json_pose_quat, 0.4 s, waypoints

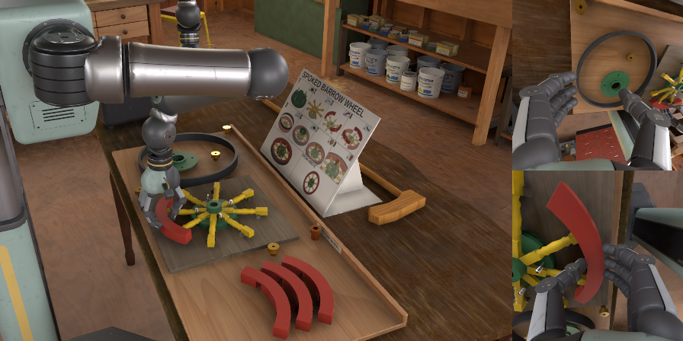R 242 -56 824, -6 2 -100, -100 -5 6, 23, tips 0 -24 145, 23 14 146, 0 16 146, -23 15 146. L 476 410 957, -7 -23 -97, 6 -97 23, 64, tips 0 42 145, 23 -39 147, 0 -39 147, -23 -39 147. Base. Camera 20 -1168 1587, 34 80 -49, 92 -40 0
{"right": {"position": [0.242, -0.056, 0.824], "rotation": [0.013, 0.723, -0.690, -0.027], "gripper": 0.023, "thumb": [0.000, -0.024, 0.145], "index": [0.023, 0.014, 0.146], "middle": [0.000, 0.016, 0.146], "ring": [-0.023, 0.015, 0.146]}, "left": {"position": [0.476, 0.410, 0.957], "rotation": [0.116, 0.992, 0.024, -0.040], "gripper": 0.064, "thumb": [0.000, 0.042, 0.145], "index": [0.023, -0.039, 0.147], "middle": [0.000, -0.039, 0.147], "ring": [-0.023, -0.039, 0.147]}, "base": [0.000, 0.000, 0.000]}

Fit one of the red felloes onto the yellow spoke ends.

{"right": {"position": [0.242, -0.055, 0.815], "rotation": [0.012, 0.723, -0.690, -0.029], "gripper": 0.008, "thumb": [0.000, 0.000, 0.136], "index": [0.023, -0.002, 0.140], "middle": [0.000, 0.006, 0.143], "ring": [-0.023, -0.001, 0.140]}, "left": {"position": [0.476, 0.409, 0.957]}}
